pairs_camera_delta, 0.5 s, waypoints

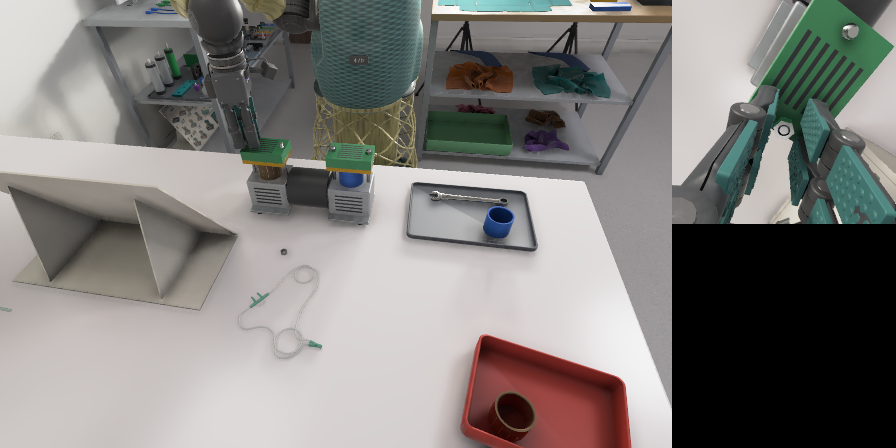R -187 -184 799, 5 71 71, 7 70 -71, 20. Base. Camera 603, -5 -70 -71

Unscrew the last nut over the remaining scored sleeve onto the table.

position x=+0 y=+1 z=+1 rotation rx=+0.0 ry=-0.1 rz=-0.2 grip=-18 | base forward=+0 left=+0 turn_left=-0.1
